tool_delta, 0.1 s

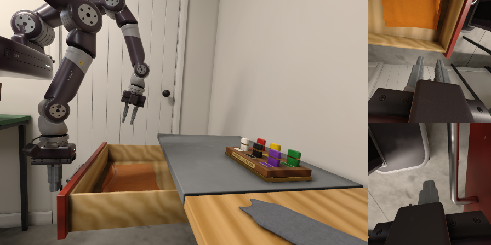R -357 276 515, 0 100 0, 97 0 25, 0. L -239 105 802, -22 98 -5, -94 -22 -25, 24. Base. Camera 978, 1 12 99, 100 -7 0

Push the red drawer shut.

R500506500500500500500 L500500500 B500500500
